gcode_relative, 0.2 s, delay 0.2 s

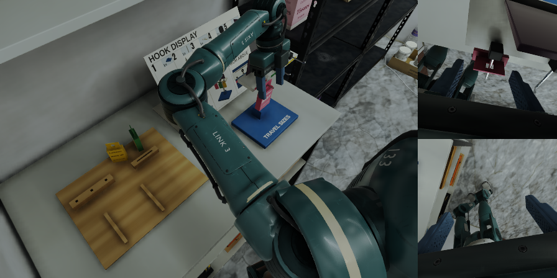R 330 -351 370, -3 2 -100, -37 -93 -1, 110. L 477 54 246, -22 -12 -97, 48 -88 0, 70. Base. Camera 3 365 756, 56 -15 -81, -28 -96 -2

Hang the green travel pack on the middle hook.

T2 G91 G1 X-38.5 Y-20.0 Z0.4 A0.5 B-0.7 C5.2 S69.9
